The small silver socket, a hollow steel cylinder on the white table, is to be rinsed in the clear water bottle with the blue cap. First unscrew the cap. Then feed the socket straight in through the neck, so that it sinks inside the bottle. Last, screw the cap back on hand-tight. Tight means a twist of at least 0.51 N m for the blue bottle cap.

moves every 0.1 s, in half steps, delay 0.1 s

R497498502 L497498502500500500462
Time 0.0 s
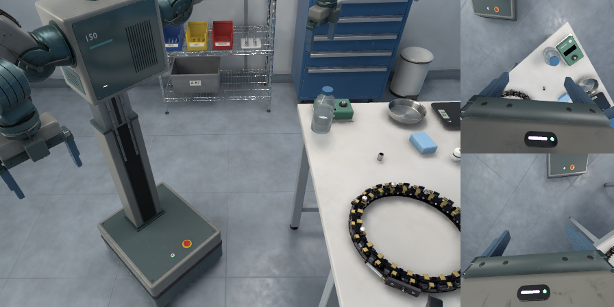C543 R404628374500600500571500570110e337524411 L569634526500600500571500570110e519549596

R488500504504504499500 L497498507500506500500
R476502507510510497500 L500502514500516500500
R458506510520518493500 L503504525500532500500
R445508512527524490500 L504508534500546500500
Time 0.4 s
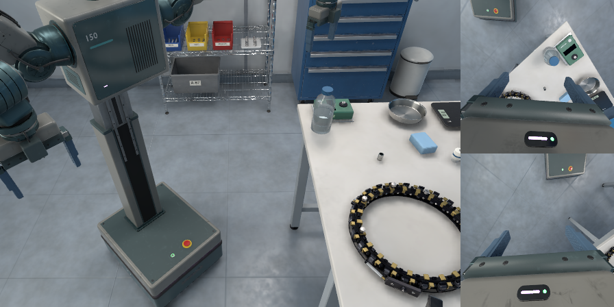C543 R403629375500600503573498568110e335526410 L569635527499600500574501567101e519550597

R440512513532528490500 L505510541500556500500
R442516512535530490500 L506514543502562499500
R450520509536532492500 L507518544502564499500
R459522507536532492500 L511522543502566499500
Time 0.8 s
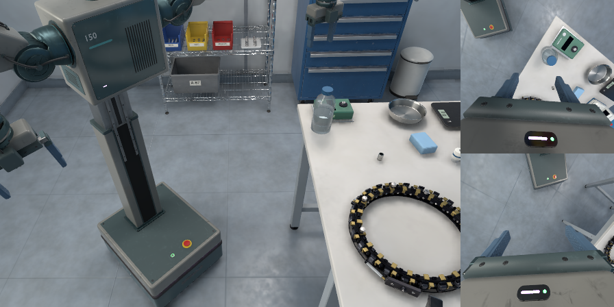C543 R394631377508598519582482554110e315542402 L570637533499600500591501542072e520559605

R468526503536532492500 L513524542501566502500
R473528500536530492500 L513524540503566500500
R478534496536532492500 L512526538503564500500
R481536491536532492500 L510526535502564499500
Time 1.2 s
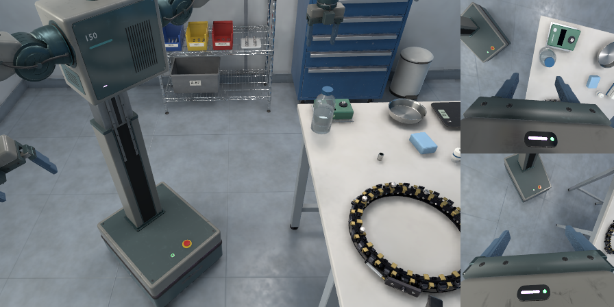C543 R389635377518591536589469534110e299568396 L573641539499600501600501506072e521571612

R491542487535532490500 L510528532502564499500
R501546484535530490500 L511528529500564500500
R514552485535530490500e507680485 L514530527502566499500
R527554486534530493500e519676489 L516532526503566500500
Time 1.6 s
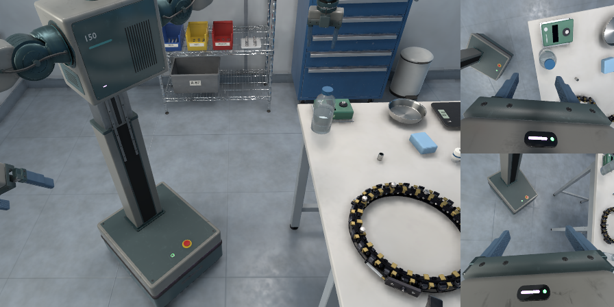C543 R388642374530582549591459511110e292600391 L575645544500600501596500471072e522585617

R540558487536532492500 L516534523502566499500
R552562483535530490500 L514534520502564499500
R564568479535532490500 L512534513500564500500e504594502
R575570478535530490500 L511534512502564499500e506546498
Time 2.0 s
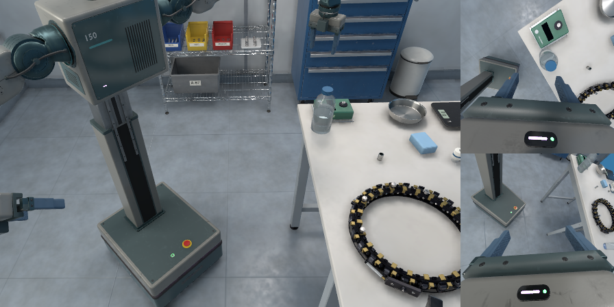C543 R394651372543569558589455487110e296627390 L577651547500600501579501439072e523599619

R588572479535532490500 L510536507502566499500e502498499
R600574478535532490500 L510536503502566499500e500450497
R611574480533530491500 L509534499500566500500e502416489
R619572481533530491500 L508534494500564500500
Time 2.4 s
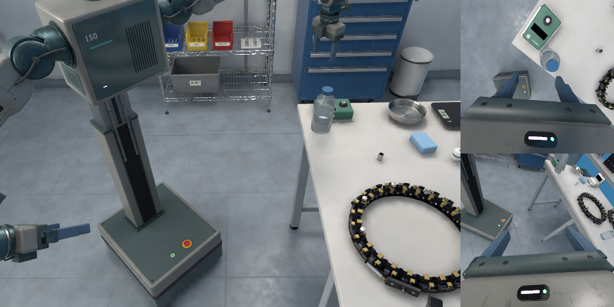C543 R411665367558553561581456461110e315660393 L580658548501600502548501412072e524600619

R626570486530528491500 L507534490500564500500
R629566489529528492500 L510534486500564500500
R633560493526526491500 L509534481499566498500
R635556497524526493500 L509534479499566498500
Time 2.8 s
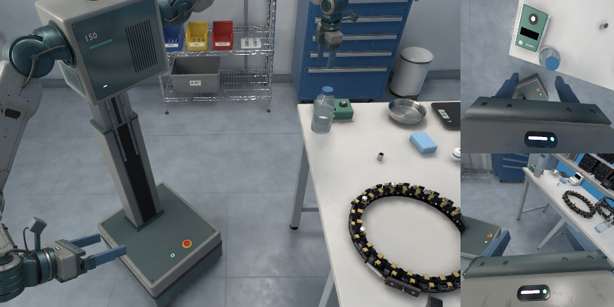C543 R429675365568542560573460444110e330675396 L581663546502600502519501402072e525588615

R636550501524524493500 L509534474500566497500
R637546506524524493500 L510534473500564497500
R638542507523522494500 L508532470500564497500
R639540512523522494500 L506530467499562498500
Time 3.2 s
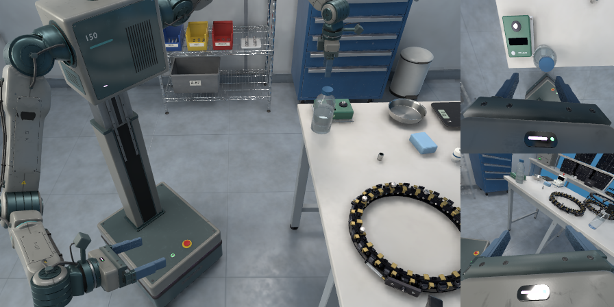C543 R451683365577531556563466430110e350686402 L583669542503600501483502401072e528577606

R639534516521520495500 L502524469500554500500
R638530522521520495500 L499518474500544500500
R639524526520520493500 L497510482500528500500
R640520530520520493500 L496504491
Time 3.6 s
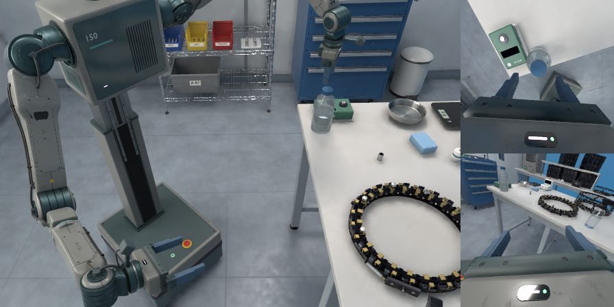C543 R474689368584522550554474420110e369692409 L584673537503600500455502411072e532570596

R638516534520520493500 L496500498498506501500
R637512537518520494500
R635508541518520494500
R635504544518518494500
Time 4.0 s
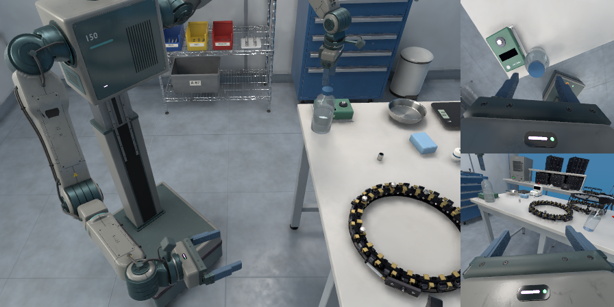C543 R496692374589513543545481413110e385694417 L584674536503600500451501413072e532569594

R634500549518518494500
R632498553519518496500
R628492556518518494500
R623490559517518496500
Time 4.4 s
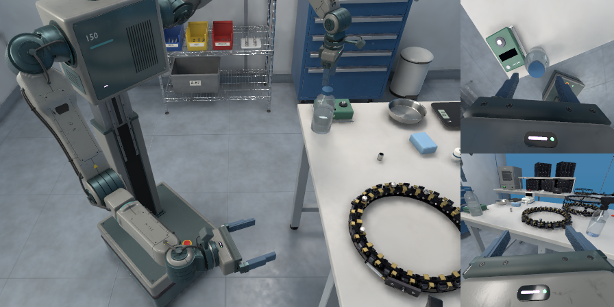C543 R518693382593507536536490407110e401692425 L584674536503600500451501413072e532569594

R612488557515516497500
R597486553513514498500
R576486544510510497500
R553488533508508497500
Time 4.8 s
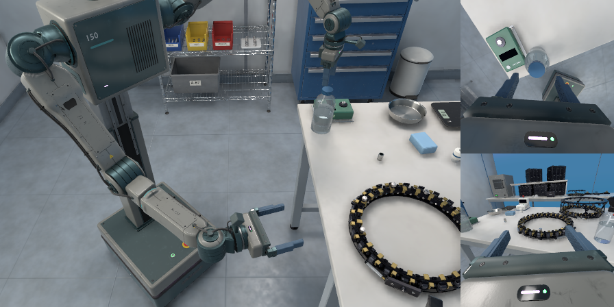C543 R537691391596502528528497404110e413689434 L584674536503600500451501413072e532569594

R532490521
hold
R503496505502502499500
hold
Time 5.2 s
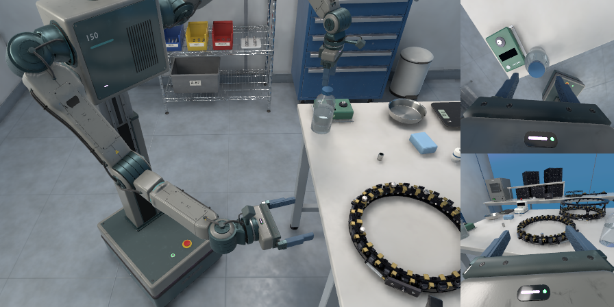C543 R542690394597500525525499403110e418688437 L584674536503600500451501413072e532569594

hold
hold
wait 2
R496494501 L494494502
R493494500 L491492501
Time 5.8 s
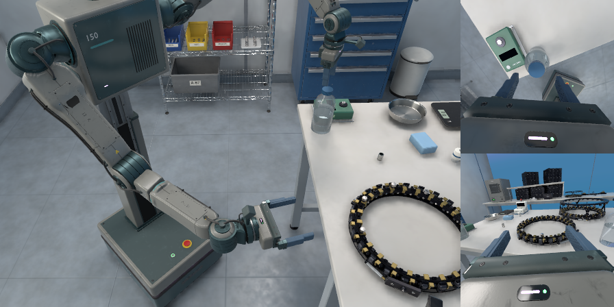C543 R543690394597500525525500403110e418688438 L584674536503600500451501413072e532569594

hold
R494494499
hold
hold
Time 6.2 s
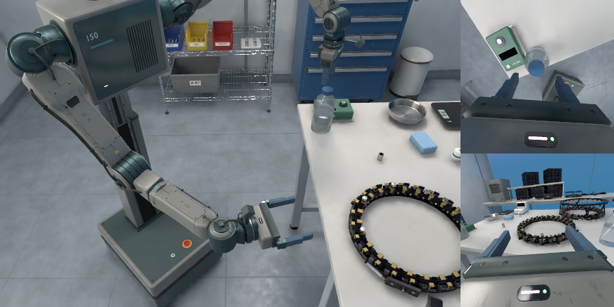C543 R542690394597500525525500403110e418688438 L584674536503600499451501413072e532570595

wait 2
L497496502
L497494507
L499492516
L500488524
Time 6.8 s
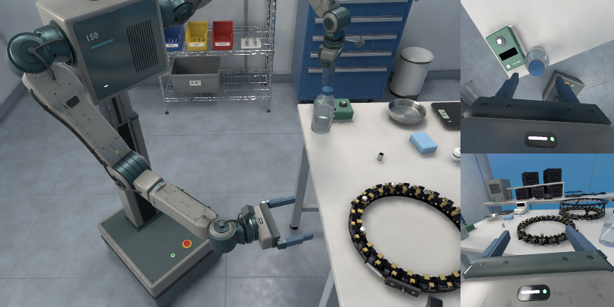C543 R542690394597500525525500403110e418688438 L584673537503600500451501413072e532570596

L500486534
L500484542500500497500
L499486547
L499490550
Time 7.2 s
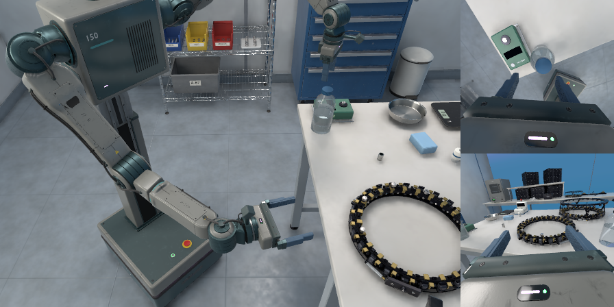C543 R542690394597500525525500403110e418688438 L585672542503600499451501413072e530575603

L499494547
L499500543
L497504534
L496510522e484632533
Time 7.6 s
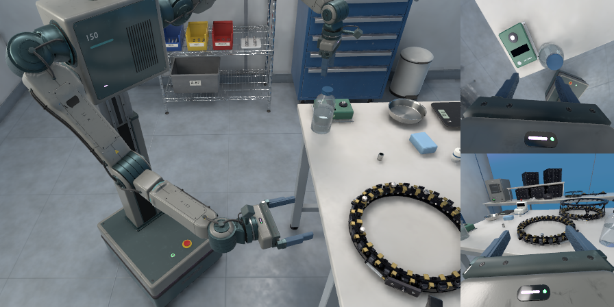C543 R542690394597500525525500403110e418688437 L585671549504600499451501413072e526592615

L495512511e489636515
L493512497
L491512484
L492508471
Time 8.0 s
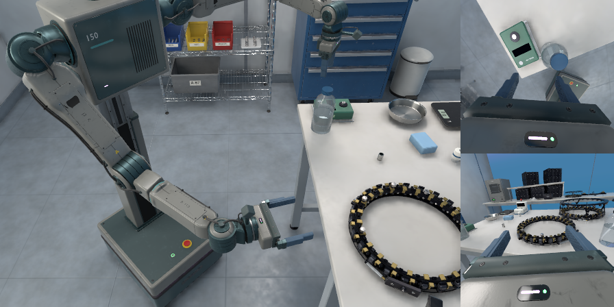C543 R542690394597500525525500403110e418688437 L585674550504600499451501413072e524613619

L492506461
L493502456
L492498451
L491494453
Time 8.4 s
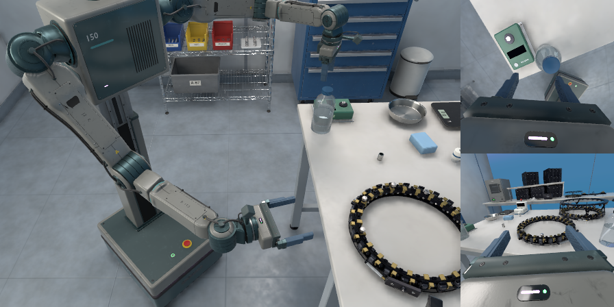C543 R542690394597500525525500403110e418688437 L585675544504600500451501413072e524634613

L491492457500500500500
L493490466
L494492475
hold
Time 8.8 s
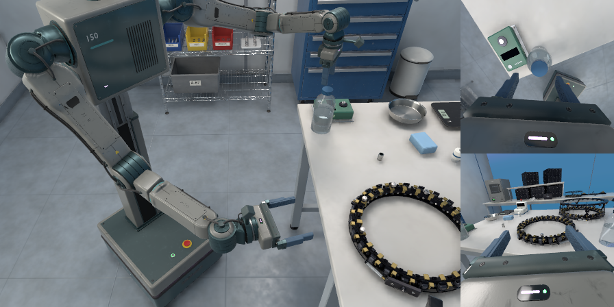C543 R542690394597500525525500403110e418688438 L584674538504600500451501413072e526647604

hold
hold
hold
L496506501
L498518501501500502500
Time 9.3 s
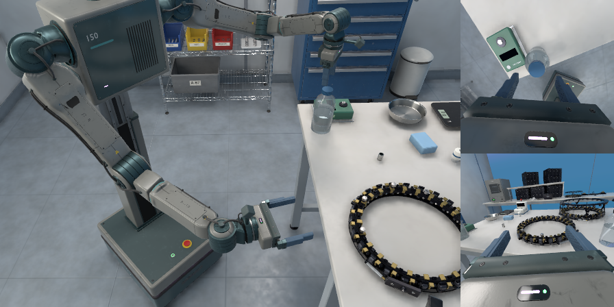C543 R542690394597500525525500403110e418688438 L584674536504600500451501413072e526649601

L498536501500498503500
L498546501501498504500
L498552501
L500552503501500504500
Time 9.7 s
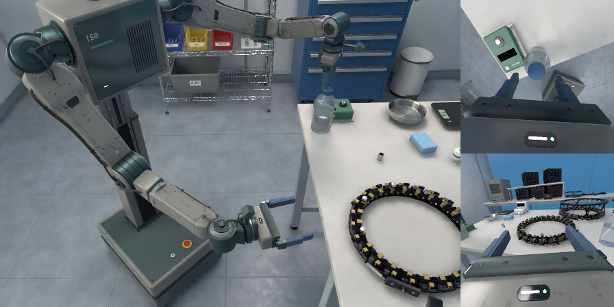C543 R542690394597500525525500403110e418688438 L584679536502600500452501412072e525652601

L498544501
L498532501
L497518500
hold
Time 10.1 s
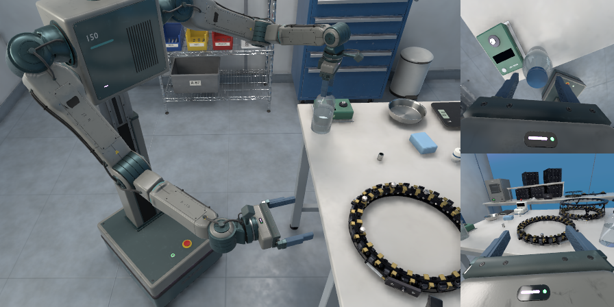C543 R542690394597500525525500403110e418688438 L585687536500600500452500412072e524656599

hold
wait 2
L497496502500498500460
L497496502500498500460
L497496502500500500460
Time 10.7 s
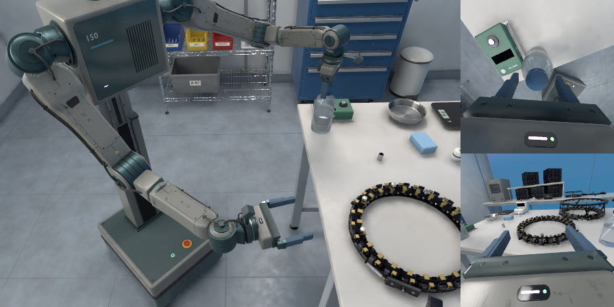C543 R542690394597500525525500403110e418688438 L585688536500600500452500412072e523656599

L497496500500500500460
L497496500500500500460
L497496500500500500490
L497488500499500498490
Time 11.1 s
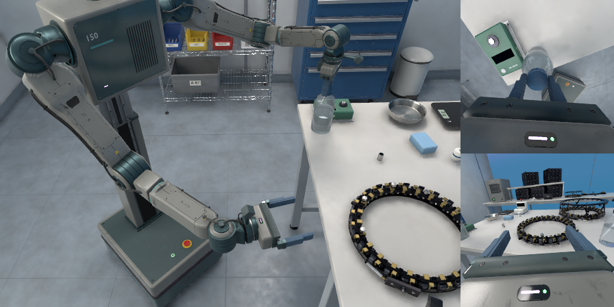C543 R542690394597500525525500403110e418688438 L585688537500600500452500412040e523656599

L497474500499500496490
L500450500499500488500
L500424500498500480500
L504406495497500468500
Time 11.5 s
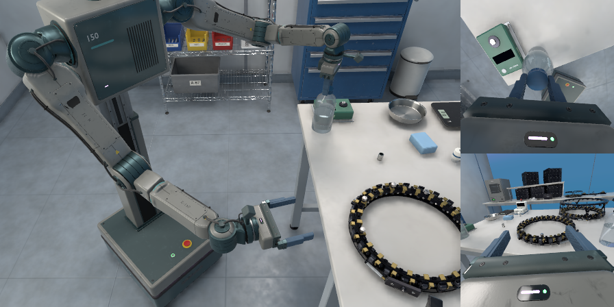C543 R542690394597500525525500403110e418688438 L585686536502600500452501412040e524655600

L506406488497500461500
L508414467494502457500
L513424436491504457500
L518440401488506462500
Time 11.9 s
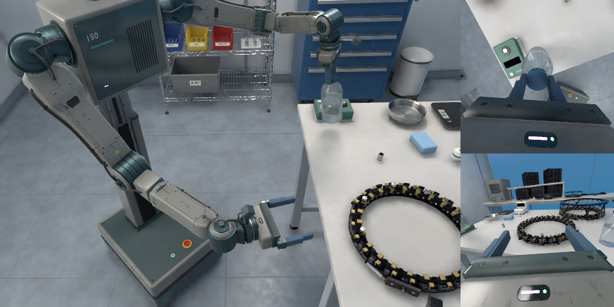C543 R542690394597500525525500403110e418688438 L587672535520598498453508412040e525646606

L520460373488506469500
L517478355487506478500
L513488346487506485500
L507492345486506490500
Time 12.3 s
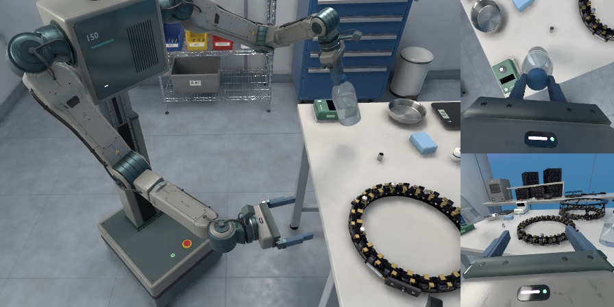C543 R542690394597500525525500403110e418688438 L591666515538592491452511413040e527665579

L500494345487504495500
L492494348486502498500
L487496347486500500500
L480496347487500502500
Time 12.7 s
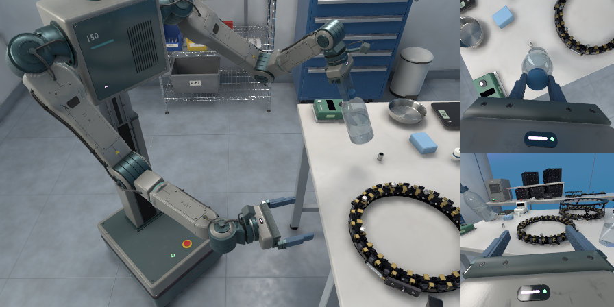C543 R542690394597500525525500403110e418688438 L592666490539590484451506413040e525674549

L475496348488502504500
L467496351489502505500
L461494353492504506500
L454496356493506507500
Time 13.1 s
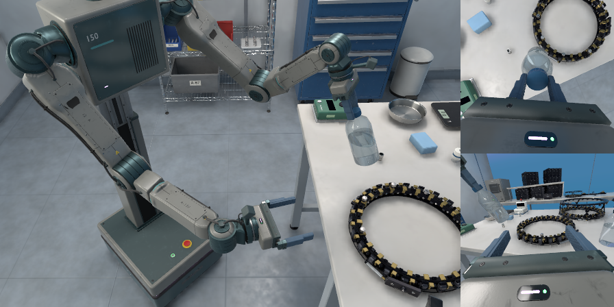C543 R542690394597500525525500403110e418688438 L589666469537591479450500413040e521676530

L446494356496508508500
L442496357497508510500
L437494361500508510500
L434496363501508512500
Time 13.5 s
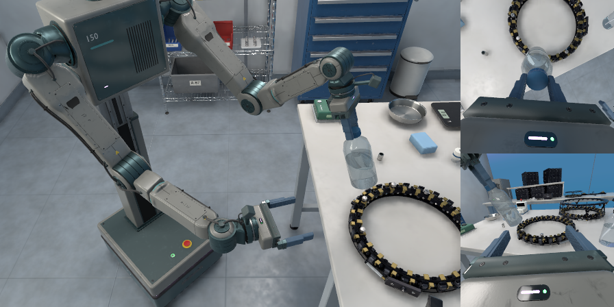C543 R542690394597500525525500403110e418688438 L582667446531592476448496415040e514673508

L431496365503508510500
L431496372504508512500
L432496384507508513500
L437496398513510518500
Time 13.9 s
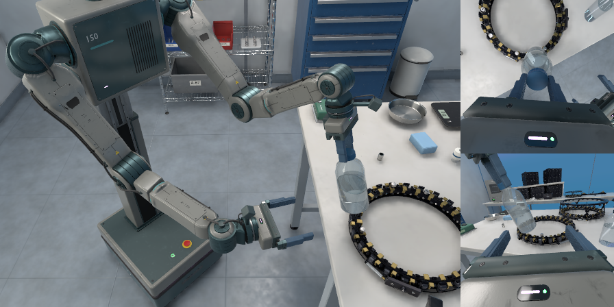C543 R542690394597500525525500403110e418688438 L573667424523594477444493417040e507666491

L438496409522512521500
R503496505 L441496417527514525500
R517496507 L443494423532514524500
R539496514 L448494434527514520500
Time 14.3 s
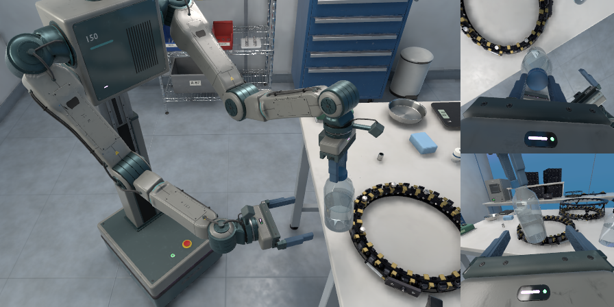C543 R542690394597500525525500403110e418688438 L563668408511598486440496420040e503653478

R563496519 L457492450520510515500
R578496523 L471492469511506509500
R585494526
R576494524 L493492497501502502500
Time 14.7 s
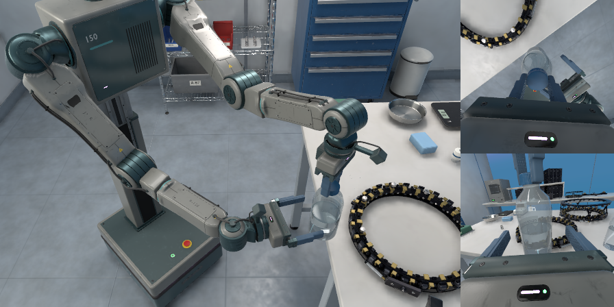C543 R551690396597500525525500403110e424683437 L556668398501600499436500424040e503637470

R560496519
R539496514
hold
hold
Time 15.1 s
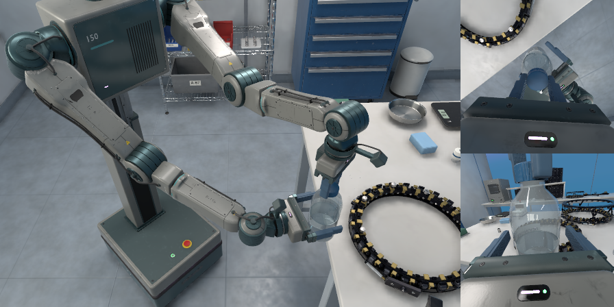C543 R562690399597500525525500403110e433674434 L556668398500600500435500424040e503635469

hold
R495494503500500500460
R495494503500500500460
R497494502500500500460
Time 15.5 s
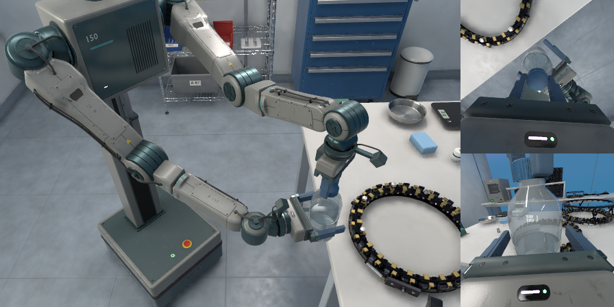C543 R563690399597500525525500403110e434673433 L556668398500600500435500424040e503635469

L495494503
R497494502500500500460
R494496502500500500490
R495496503500500500490
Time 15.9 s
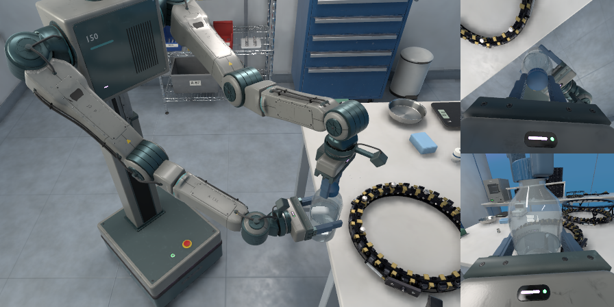C543 R563690399597500525525500403078e434672433 L556668398500600500435500424040e503635469

R495496503500500500490 L495494503
hold
R497494502
hold
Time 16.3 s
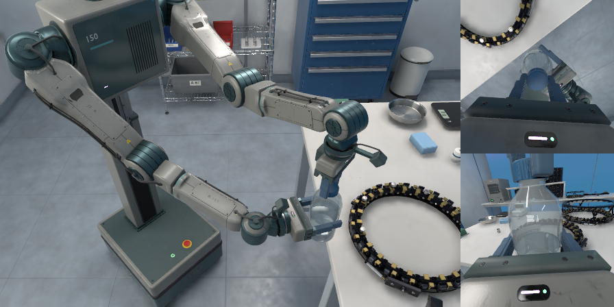C543 R563690399597500525525500403078e434673433 L556668398500600500435500424040e503635469

hold
hold
hold
hold
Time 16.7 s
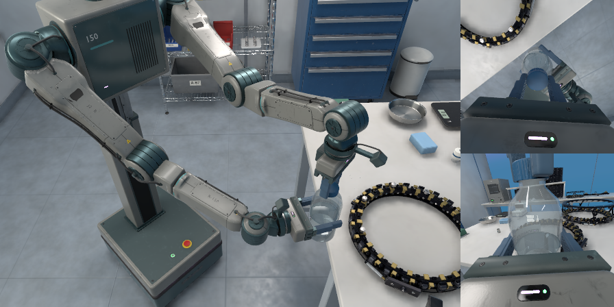C543 R563690399597500525525500403078e434673433 L556668398500600500435500424040e503635469

hold
R496494505 L495494506
hold
hold
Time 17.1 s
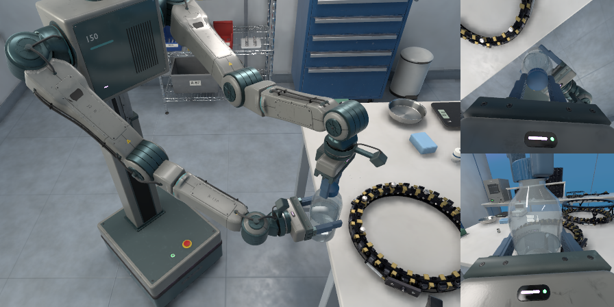C543 R563690399597500525525500403078e434673433 L556668398500600500435500424040e503635469

R495494503
hold
hold
hold
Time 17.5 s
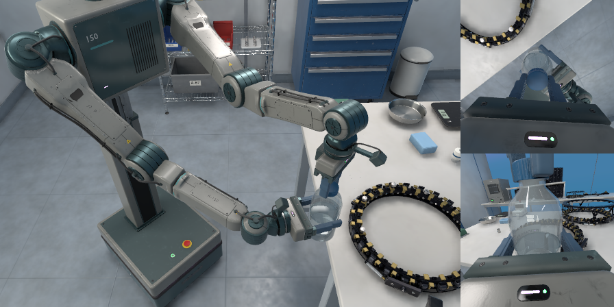C543 R563690400597500525525500403078e434673434 L556668398500600500435500424040e503636469

L495494503500484500500
L495494503500462500500
L495494503500424500500
L497494502500390500500
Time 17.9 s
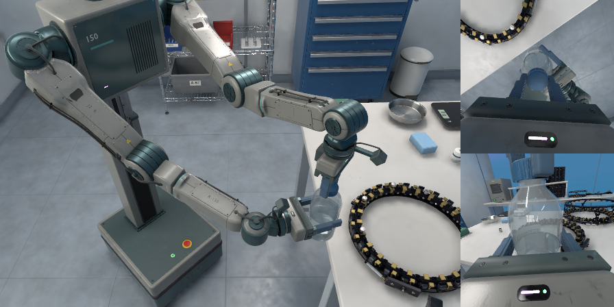C543 R563690400596500528528500404078e434672433 L556668398500600500441500419040e503636469

R497494500 L497494502500366500500
L496494505501356502500
L495494506501354502500
L495494506501356502500
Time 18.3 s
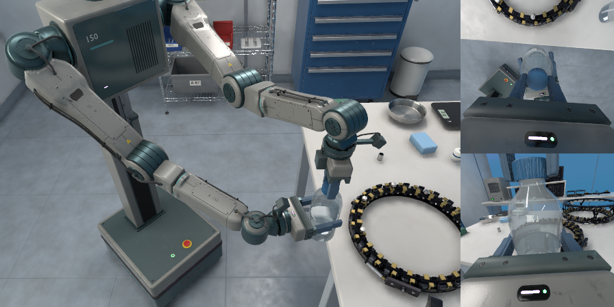C543 R563690400597501525525500403078e434673433 L556668398501600499508499400040e503636469

L495494506501358502500
L495494506502358503500
L495494506502358503500
L493494507501358504500
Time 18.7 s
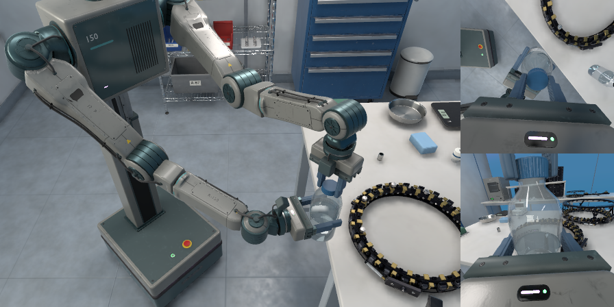C543 R563690400597501525525499403078e434673434 L556668398502600499576498435040e503636469

L493494507501358504500
L493494507501358504500
L492494506501356504500
L492494506501356504500
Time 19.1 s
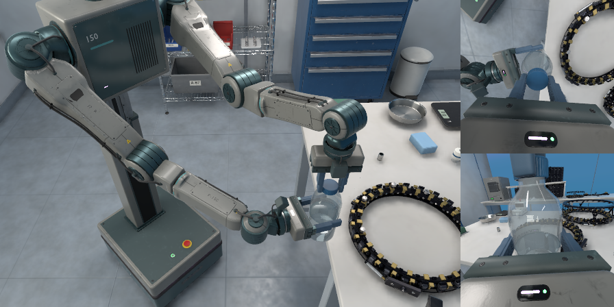C543 R563690400597501525525498403078e433673434 L556667398502600499600498507040e503636469

L492494506501358504500
L492494506499358506500
L491494504498358504500
L489494505498358504500
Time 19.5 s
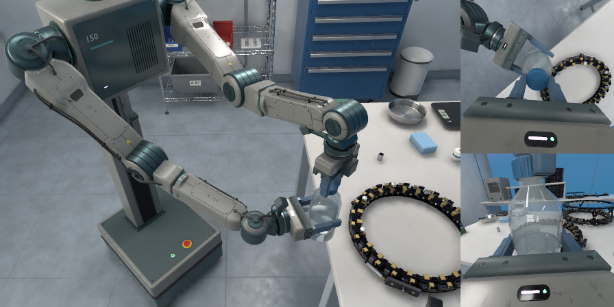C543 R563690400597500525525498403078e433673434 L556667398502600500566499575040e503635469

L491494504498358504500
L491494504498358504500
L491496504497358502500
L492494503498358501500
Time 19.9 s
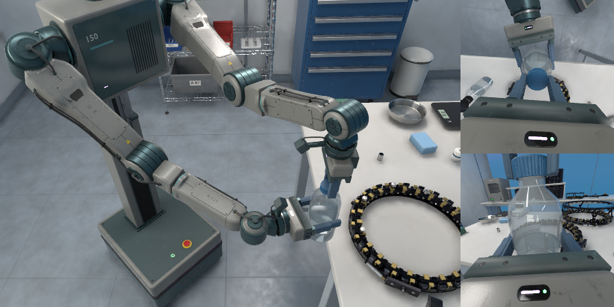C543 R563690400597500525525498403078e433673434 L556667398501600501493499600040e503635469

L491494501498358501500
L491494501498358501500
L491494501497358500500
L494494502497358500500
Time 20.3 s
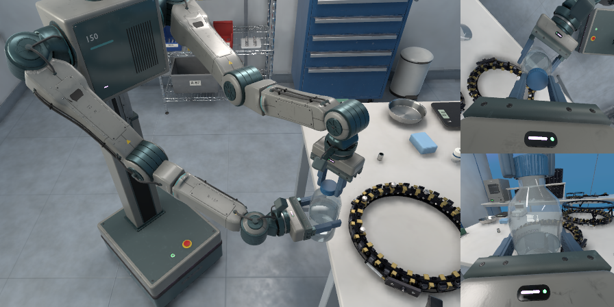C543 R563690400597499525525499403078e433673434 L556667398500600501425499566040e504634469

L494494502497358500500
L494494502499360498500
L494494502499376498500
L494498502499396498510
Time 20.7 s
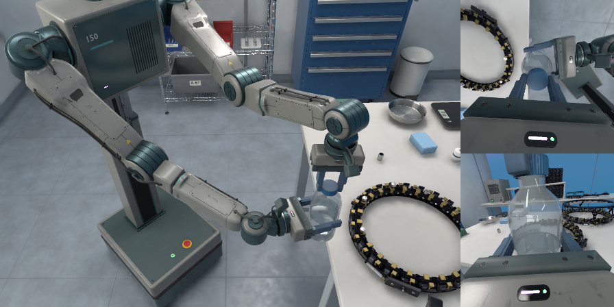C543 R563690400597500525525500403078e433673434 L556667398500600501400500495040e504634469

L495498503499432498500
hold
hold
hold
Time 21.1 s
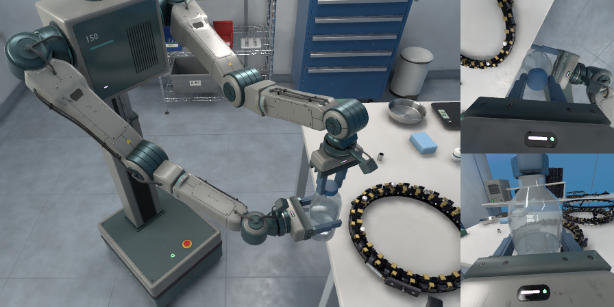C543 R563690400597500525525500403078e434673434 L556667398500600500409500458050e503635469

hold
L497496502500504500500
L497496502500522500500
L497496502500546500500
